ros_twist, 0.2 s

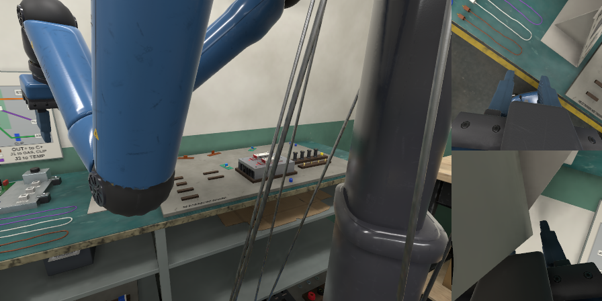R 746 -222 261, 40 -78 -49, 61 62 -49, 40. L 511 59 289, 40 -14 -91, -34 -94 0, 38. Base. Camera 0 375 386, 34 -90 -28, -94 -35 -1

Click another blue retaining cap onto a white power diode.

right_twist: {linear: {x: 0.004, y: 0.006, z: 0.010}, angular: {x: 0.00, y: 0.00, z: 0.00}}
right_gripper: {position: 0.046}
left_twist: {linear: {x: 0.000, y: 0.000, z: 0.000}, angular: {x: 0.00, y: 0.00, z: 0.00}}
left_gripper: {position: 0.038}
cmd_vel: {linear: {x: 0.000, y: 0.000}, angular: {z: 0.00}}
